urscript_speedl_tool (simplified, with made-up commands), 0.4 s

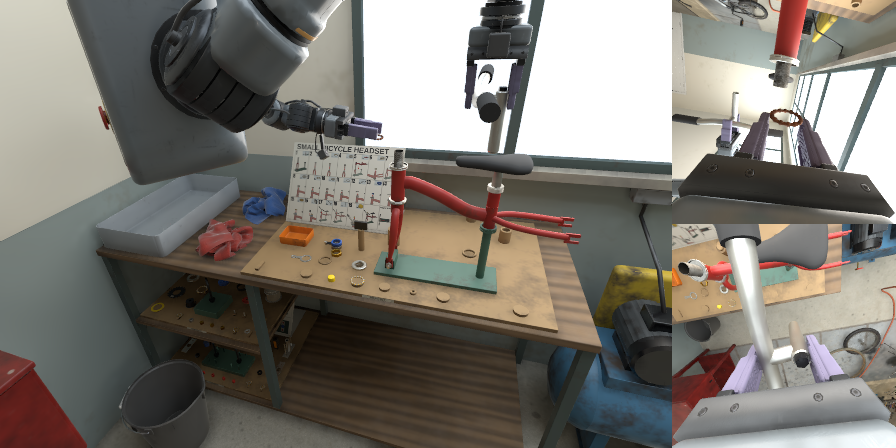R 274 159 696, 0 100 0, 95 0 -33, 61. L 85 271 934, 94 13 -32, 32 0 95, 41. Base. Camera 698, -3 50 86, 100 6 0

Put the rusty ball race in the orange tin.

right: speedl(in_tool([0.000, 0.000, 0.000, 0.00, 0.00, 0.00]), a=5)
right: rq_move(117)
left: speedl(in_tool([0.096, 0.047, -0.214, 0.00, 0.51, 0.01]), a=5)
left: rq_move(149)
set_base([0.000, 0.000, 0.000])
